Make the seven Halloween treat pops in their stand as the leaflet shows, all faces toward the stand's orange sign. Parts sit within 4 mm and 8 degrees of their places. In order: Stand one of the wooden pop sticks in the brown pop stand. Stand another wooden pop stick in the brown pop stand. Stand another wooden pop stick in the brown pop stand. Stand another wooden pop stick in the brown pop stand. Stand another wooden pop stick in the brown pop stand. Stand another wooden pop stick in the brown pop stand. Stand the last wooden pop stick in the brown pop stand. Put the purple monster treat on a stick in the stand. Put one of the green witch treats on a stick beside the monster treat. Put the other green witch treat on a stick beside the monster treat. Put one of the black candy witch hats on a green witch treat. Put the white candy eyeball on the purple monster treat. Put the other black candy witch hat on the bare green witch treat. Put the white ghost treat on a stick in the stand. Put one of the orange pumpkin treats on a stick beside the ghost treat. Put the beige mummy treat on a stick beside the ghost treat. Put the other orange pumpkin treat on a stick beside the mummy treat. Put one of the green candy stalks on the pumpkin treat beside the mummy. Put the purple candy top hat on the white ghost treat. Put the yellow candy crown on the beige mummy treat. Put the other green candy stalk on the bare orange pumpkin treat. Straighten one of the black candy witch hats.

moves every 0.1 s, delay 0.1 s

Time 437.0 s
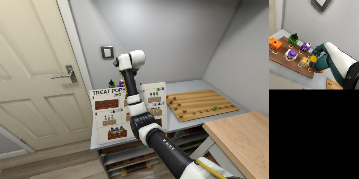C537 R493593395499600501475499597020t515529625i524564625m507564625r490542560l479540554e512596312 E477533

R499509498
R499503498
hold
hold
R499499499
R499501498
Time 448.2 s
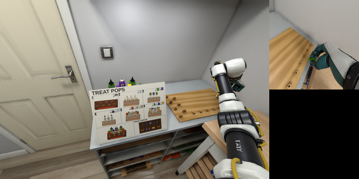C537 R652596381500600500596500528006t515536624i524556625m506557626r490542560l479540555e596578304 E477533

R438481512500479500500
R432494513500477501500
R430498514500476501500
R429499515500476501500
R430499515499476501500
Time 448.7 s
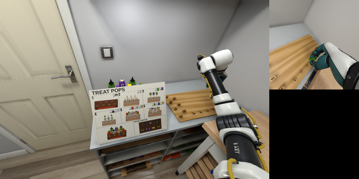C537 R622589388501600500580499561006t515535624i524556625m506557625r490542560l479540555e596582303 E477533

R430499516500476501500
R430499515500476501500
R431498512500477500500
R431497510500477500500
R430498508500476501500
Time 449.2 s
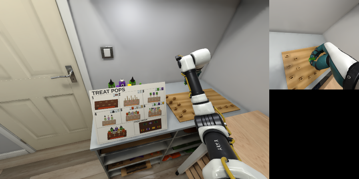C537 R588589395501600500549500587006t515536624i524556625m506557625r490542560l479540555e581591310 E477533

R430498507500476501500
R430498504500476501500
R430497502500477500500
R429497500500477500500
R429497499500477500500
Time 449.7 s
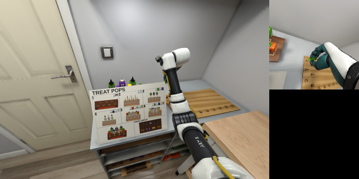C537 R553589397501600500511500599006t515536624i524556625m506557625r490542560l479540555e559596317 E477533

R430498497500477501500
R430498495500476501500
R430497492501476501500
R430497490501477500500
R431498489500478500500
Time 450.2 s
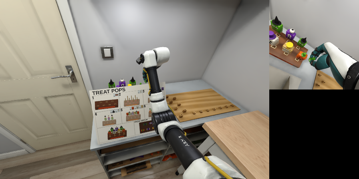C537 R519589395500600500471500596006t515536624i524556625m506557625r490542560l479540555e536597318 E477533

R431498488500478500500
R431498487500477500500
R431497487500477501500
R431497487500477501500
R431498487500478501500
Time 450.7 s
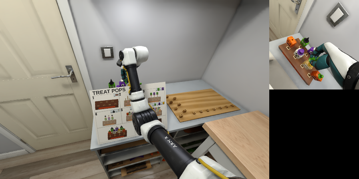C537 R485588390500600500437500578006t515536624i524556625m506557625r490542560l479540555e514593315 E477533

R435498487500479500500
R442498488500481500500
R454497490501485500500
R466498493501489501500
R481498496501494501500
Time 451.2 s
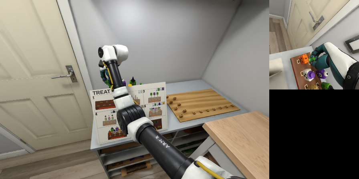C537 R456588384500600500415500553006t515536624i524556625m506557625r490542560l479540555e499583311 E477533

hold
hold
hold
R500498498500500500500
hold
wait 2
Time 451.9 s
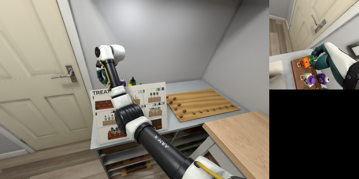C537 R455588384500600500414500551006t515536624i524556625m506557625r490542560l479540555e498582311 E477533

hold
hold
hold
R500499500
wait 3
R501507499502500502500
R502516500504500503500
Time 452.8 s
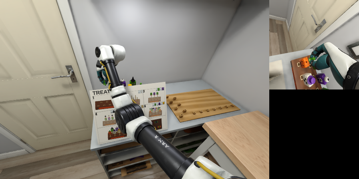C537 R455588384500600500414500551006t515536624i524556625m506557625r490542560l479540555e498582311 E477533

R501520500504500503500
R500516499
R500509498
R499503498501500500500
hold
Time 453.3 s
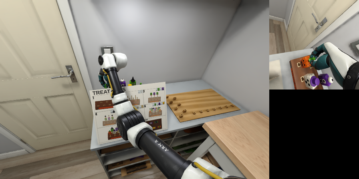C537 R455596385496600504414495551006t515536624i524556625m506557625r490542560l479540555e499590308 E477533

hold
hold
R500499499
R500502499
R500504498
R500505498
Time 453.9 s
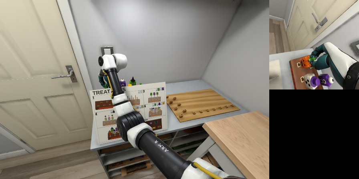C537 R455597385496600505414494551006t515536624i524556625m506557625r490542560l479540555e499590308 E477533

R499503497
R499503496
R499503495
R499504496
R499503497
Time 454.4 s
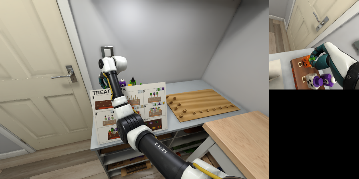C537 R455600384496600505414494551006t515536624i524556625m506557625r490542560l479540555e499593307 E477533

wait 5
Rt501503500i500499500m500498500
Rt500501500i500499500m500499500
Rt500498500i500502500m500502500
Rt500496500i500505500m500505500
Rt500489500i500512500m500513500r500499501l500500501
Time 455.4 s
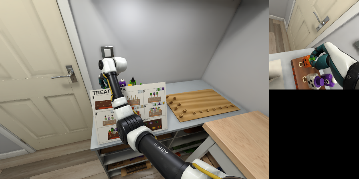C537 R455601384496600505414494551008t516534624i525556625m507557626r490542560l479540555e499593306 E477533

Rt500480500i499518500m500520500r500500502l500500502
Rt500484500i499518500m500517500r500500502l500500503
Rr500500502l500500502
Rr500500502l500500502
Ri500501500r500500502
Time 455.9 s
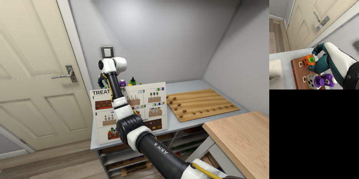C537 R455601384496600505414494551050t515515624i524579625m507579626r490541563l478540558e499593306 E477533

Rr500500502
hold
R500492499r500499501l501499501
R500481499r500499501
R505472503500501500500
R515468509499504500500
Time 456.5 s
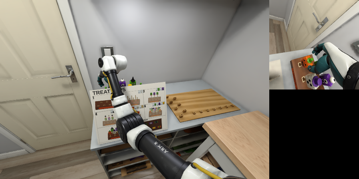C537 R455597384496600505414494551050t515514624i524579625m507580626r490540566l479539560e499592307 E477533

R528470519499506499500
R539475527499509499500
R545481532498510499500
R547483533498511499500
R547482533499511499500
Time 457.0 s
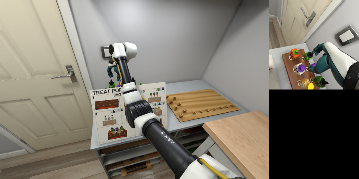C537 R471585396498600503421497562050t515514624i524579625m507580626r490540566l479539560e507582316 E477533

R547482533499511499500
R544483531499510499500
R540485528499509500500
R533487522500508500500
R526489517500506499500
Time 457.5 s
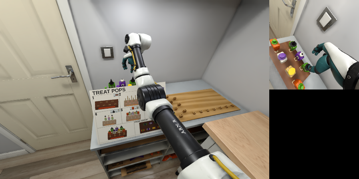C537 R493578412499600500433499574050t515514624i524579625m507580626r490540566l479539560e518566325 E477533

R516492510500504499500
hold
R501498499
hold
hold
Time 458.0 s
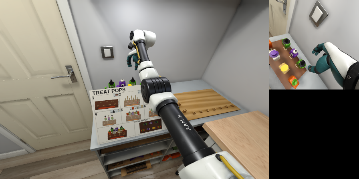C537 R499576416500600500436500577050t515514624i524579625m507580626r490540566l479539560e522558326 E477533

hold
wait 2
R489501495t500510500i500490500m500494500
R477503492500501500500
R463507489t500505500i500495500m500494500
R455508487500501500500t500503500i500497500m500494500
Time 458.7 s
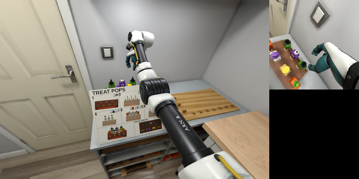C537 R495577415500600500437500577037t515521625i524572625m507575626r490540566l479539560e519560325 E477533

R448511485500502500500t500503499m500498499l500500499
R445511484t499502500m500497500l500501500
R448511485t500503499i500498499m500497499r500500499l500500499
R454510487501501500500t500499500i500500499m499500500r500500501l500500501
R464507489t500499500i500501500m499500500
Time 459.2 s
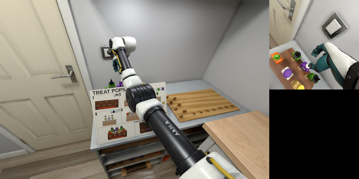C537 R471583409500600499439500579029t515525624i524568625m507569625r490540566l478539559e506564320 E477533

R473505491500501500500m500501501r500500501
R486501494
R494499497
hold
hold
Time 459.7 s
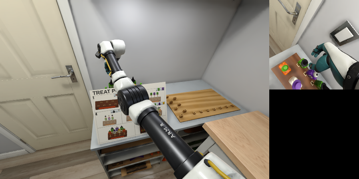C537 R460585406500600500440500580031t515524624i524569625m506570626r490540567l478539560e501563317 E477533

hold
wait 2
R500508496
R501517494
R500525494
R500524496
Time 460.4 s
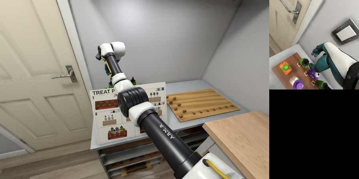C537 R460589405500600500440500580031t515524624i524569625m506570626r490540567l478539560e501567317 E477533

R500523497
R500519498
R499511498
hold
hold
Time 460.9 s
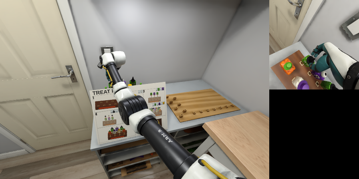C537 R460600405500600500440500580031t515524624i524569625m506570626r490540567l478539560e501575315 E477533

R500498498
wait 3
Rt500504500i500496500m500494499
hold
Rt500504500i500496500m500494499
Rt500504500i500496500m500495500
